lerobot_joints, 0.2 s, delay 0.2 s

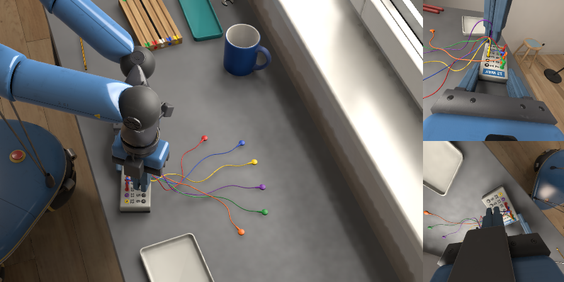R joints -11 44 47 0 -90 93, 663 -103 65, 0 0 -100, -99 -14 0, 5. L joints -11 19 55 73 -48 89, 619 -50 21, 44 -81 -39, -88 -47 0, 60. Torso joints 695. Camera 1061 -761 1205, -22 57 -79, 90 44 6
{"right_j1.pos": -10.9, "right_j2.pos": 43.7, "right_j3.pos": 46.6, "right_j4.pos": 0.0, "right_j5.pos": -90.4, "right_j6.pos": 92.6, "right_grip.pos": 5, "left_j1.pos": -10.8, "left_j2.pos": 19.4, "left_j3.pos": 54.8, "left_j4.pos": 73.2, "left_j5.pos": -48.4, "left_j6.pos": 88.7, "left_grip.pos": 63, "t1.pos": 695.3}

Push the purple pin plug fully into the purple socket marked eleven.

{"right_j1.pos": -10.8, "right_j2.pos": 43.6, "right_j3.pos": 49.0, "right_j4.pos": 0.0, "right_j5.pos": -92.8, "right_j6.pos": 92.4, "right_grip.pos": 0, "left_j1.pos": -11.1, "left_j2.pos": 19.8, "left_j3.pos": 53.6, "left_j4.pos": 71.7, "left_j5.pos": -47.9, "left_j6.pos": 89.4, "left_grip.pos": 53, "t1.pos": 694.8}
